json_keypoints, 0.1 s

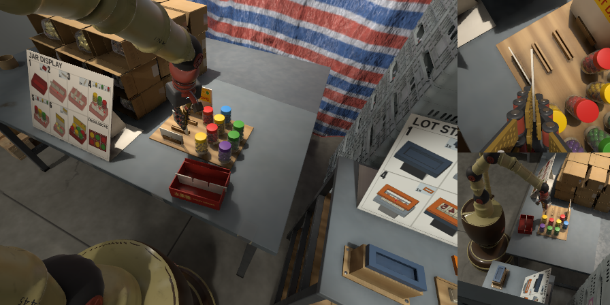R 532 193 143, 9 25 -96, 94 -34 0, 2. Base. Camera 136 -225 632, 57 33 -76, 54 -84 4
{"arm": {"points": [520.8, 163.3, 259.0, 521.4, 197.2, 143.4, 541.9, 189.7, 143.3]}, "base": [0.0, 0.0, 0.000]}

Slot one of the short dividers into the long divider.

{"arm": {"points": [487.8, 140.5, 260.7, 494.4, 172.3, 144.8, 511.8, 162.4, 144.8]}}
